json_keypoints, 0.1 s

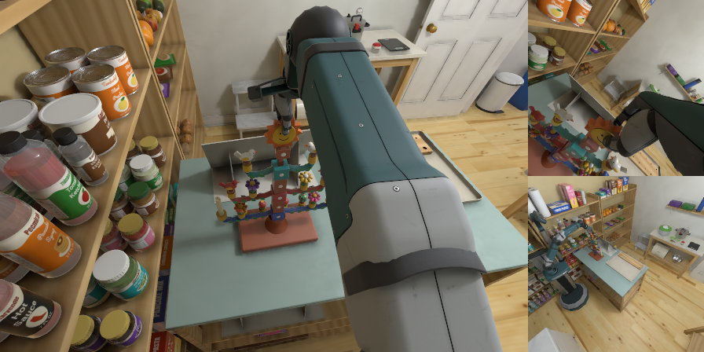R 20 685 446, 6 -1 -100, -11 99 -1, 5, tips 16 32 124, 16 58 125, 7 45 63. Base. Head 86 49. Camera -55 252 776, 5 66 -75, 100 -7 0
{"arm": {"points": [13.2, 686.3, 566.3, 21.5, 673.0, 446.6, 18.6, 697.9, 446.3], "thumb": [15.6, 31.6, 123.9], "index": [15.9, 58.4, 125.0], "middle": [6.6, 44.9, 63.5]}, "base": [0.0, 0.0, 0.000], "head": [1.499, 0.850]}

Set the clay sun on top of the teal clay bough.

{"arm": {"points": [13.1, 685.4, 565.0, 21.1, 674.9, 445.3, 18.8, 694.8, 445.1], "thumb": [16.2, 37.8, 122.2], "index": [16.9, 51.8, 123.0], "middle": [6.6, 44.3, 64.0]}, "head": [1.498, 0.850]}
